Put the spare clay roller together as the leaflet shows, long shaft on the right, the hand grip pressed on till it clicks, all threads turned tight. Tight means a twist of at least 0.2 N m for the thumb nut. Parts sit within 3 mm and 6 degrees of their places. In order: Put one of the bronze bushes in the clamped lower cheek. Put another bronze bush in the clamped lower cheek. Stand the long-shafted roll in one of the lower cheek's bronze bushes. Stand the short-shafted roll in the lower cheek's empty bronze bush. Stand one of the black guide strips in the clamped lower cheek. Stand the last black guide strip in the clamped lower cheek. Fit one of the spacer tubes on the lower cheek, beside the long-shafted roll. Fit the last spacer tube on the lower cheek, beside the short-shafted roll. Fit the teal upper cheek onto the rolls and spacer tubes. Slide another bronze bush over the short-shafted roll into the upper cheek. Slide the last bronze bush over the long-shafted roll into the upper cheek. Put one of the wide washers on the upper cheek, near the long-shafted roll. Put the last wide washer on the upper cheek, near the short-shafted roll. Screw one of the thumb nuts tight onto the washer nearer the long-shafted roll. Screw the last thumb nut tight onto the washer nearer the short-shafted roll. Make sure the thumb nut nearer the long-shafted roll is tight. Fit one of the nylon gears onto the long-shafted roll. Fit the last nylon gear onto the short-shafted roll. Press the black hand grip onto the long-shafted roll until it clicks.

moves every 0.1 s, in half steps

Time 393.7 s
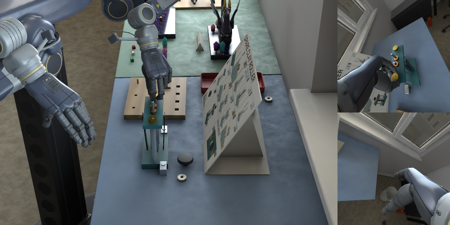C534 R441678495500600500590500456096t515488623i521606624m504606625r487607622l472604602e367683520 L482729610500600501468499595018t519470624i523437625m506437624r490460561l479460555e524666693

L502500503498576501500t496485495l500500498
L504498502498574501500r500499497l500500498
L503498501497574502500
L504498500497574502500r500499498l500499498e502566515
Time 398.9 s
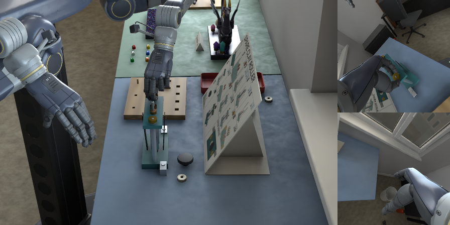C534 R441678495500600500590500456096t515488623i521606624m504606625r487607622l472604602e367683520 L483729610500600500535500594018t518470624i523436625m506438624r490458556l478459551e521678707

L498498501499572498500e511546477
L498498501497572499500t495487496i499509498m500503500r500499499
L495500503500572500500t500495499i500504499m500501500
L494500506500570500500t503501500i500501500m500498500r500501500e514524447
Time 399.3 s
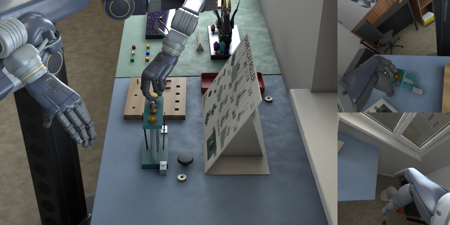C534 R441678495500600500590500456096t515488623i521606624m504606625r487607622l472604602e366683521 L483729610500600500577500563018t514470624i524435625m506439624r490457556l478459551e524687699

L494498506500552500500t504503500i500499499m500496500r500501500
Lt503502500i500498500m500497500
Lm500498500
Li499500500
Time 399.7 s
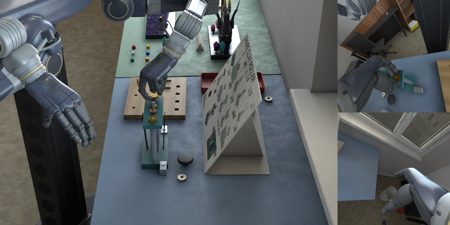C534 R441678495500600500590500456096t515488623i521606624m504606625r487607622l472604602e367683520 L482729610500600500587501550024t517473624i524433625m506436624r490458556l478459551e525689694

Li500501500
hold
hold
L499500503
hold
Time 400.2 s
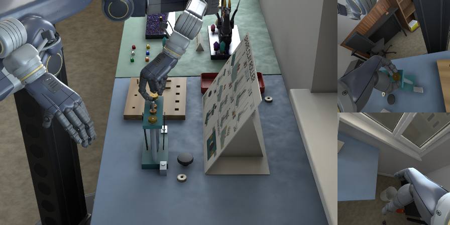C534 R441678495500600500590500456096t515488623i521606624m504606625r487607622l472604602e367683520 L482729610500600500587500550023t517473624i524434625m506435624r490458556l478459551e525689694

L500502504
hold
hold
L499500503500496500500
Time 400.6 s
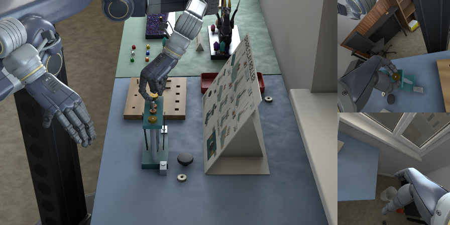C534 R441678495500600500590500456096t515488623i521606624m504606625r487607622l472604602e367683520 L482729610500600500586500550023t517473624i524434625m506435624r490458556l478459551e525689694

L499500503500494500500
L500498504500496500500
L499498503500498500500
hold
L499500503i499500499
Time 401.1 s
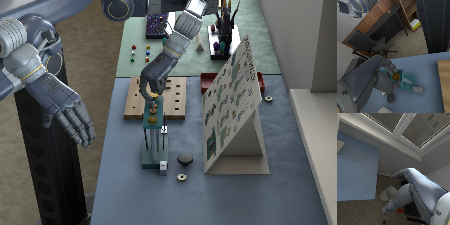C534 R441678495500600500590500456096t515488623i521606624m504606625r487607622l472604602e367683520 L483729610500600500585500553024t517473624i524433625m506435624r490458556l478459551e525689695

Lt498498500i500504500m501502501r500502510l501502508
Lt498497500i500499500m501498501
L498502504
Lt499501500i500501500m499500500
